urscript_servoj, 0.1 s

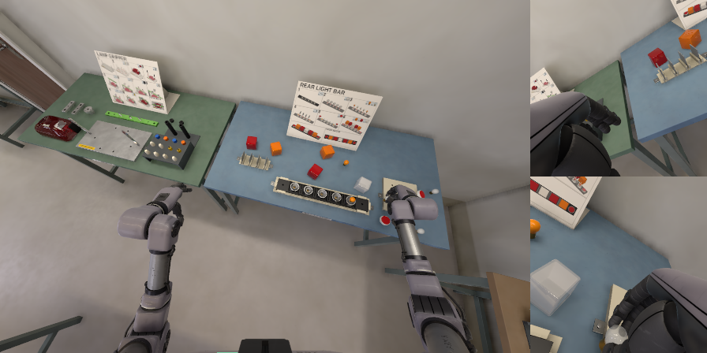R joints 1 35 76 18 -47 30, 466 -580 93, 0 0 -100, 87 -50 0, 16, tips 15 32 124, 22 62 125, 5 63 125, -12 43 56, -28 40 51. L joints -10 14 132 10 -84 10, 400 309 231, 0 0 -100, -100 0 0, 96, tips 15 12 123, 26 -105 124, 5 -106 125, -16 -106 122, -40 -102 103. Torso joints 652. Base. Head 0 66. Camera 220 0 892, 41 0 -91, 0 -100 0
servoj([0.0249, 0.6185, 1.3342, 0.3169, -0.8165, 0.5311]) # right
rq_move(213) # right
set_thumb([0.015, 0.032, 0.124]) # right
set_index([0.022, 0.062, 0.125]) # right
set_middle([0.005, 0.063, 0.125]) # right
set_ring([-0.012, 0.043, 0.056]) # right
set_little([-0.028, 0.040, 0.051]) # right
servoj([-0.1830, 0.2499, 2.3009, 0.1690, -1.4579, 0.1670]) # left
rq_move(0) # left
set_thumb([0.015, 0.012, 0.123]) # left
set_index([0.026, -0.105, 0.124]) # left
set_middle([0.005, -0.106, 0.125]) # left
set_ring([-0.016, -0.106, 0.122]) # left
set_little([-0.040, -0.102, 0.103]) # left
set_torso([0.652])
set_base([0.000, 0.000, 0.0000])
set_head([0.0008, 1.1492])

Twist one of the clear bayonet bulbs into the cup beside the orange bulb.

servoj([0.0145, 0.6314, 1.3715, 0.3255, -0.8403, 0.5365]) # right
rq_move(253) # right
set_thumb([0.018, 0.061, 0.111]) # right
set_index([0.021, 0.047, 0.119]) # right
set_middle([0.005, 0.047, 0.118]) # right
servoj([-0.1828, 0.2482, 2.3009, 0.1682, -1.4584, 0.1658]) # left
set_base([0.000, 0.000, 0.0001])
